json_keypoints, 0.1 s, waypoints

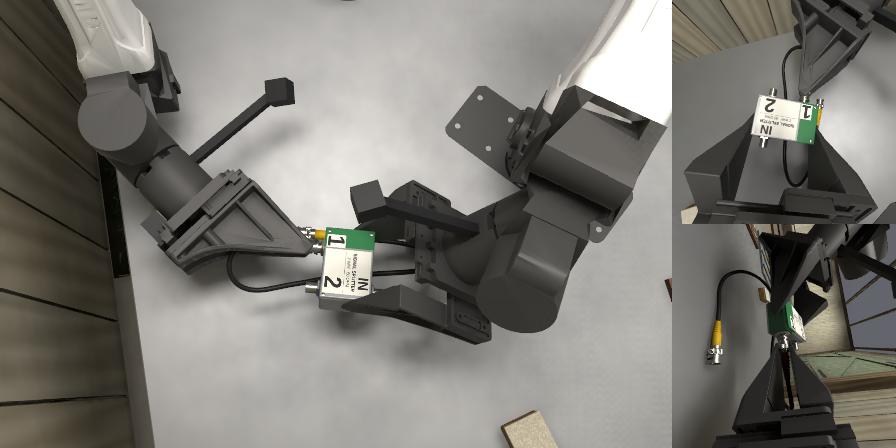R 289 170 77, 12 99 -1, -3 2 100, 13. L 277 226 90, 55 -37 -75, -79 -52 -32, 69. Camera 367 274 776, -16 -13 -98, -62 79 0
{"right": {"points": [275.3, 50.7, 78.8, 289.8, 169.6, 60.7, 288.8, 170.1, 93.7]}, "left": {"points": [211.3, 270.7, 180.0, 241.5, 203.0, 75.6, 312.3, 249.7, 104.1]}}

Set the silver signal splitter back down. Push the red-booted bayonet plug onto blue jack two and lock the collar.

{"right": {"points": [277.7, 45.5, 80.6, 291.7, 164.4, 66.1, 291.3, 165.0, 89.3]}, "left": {"points": [211.4, 270.2, 180.5, 245.1, 204.9, 77.7, 308.1, 245.6, 103.0]}}
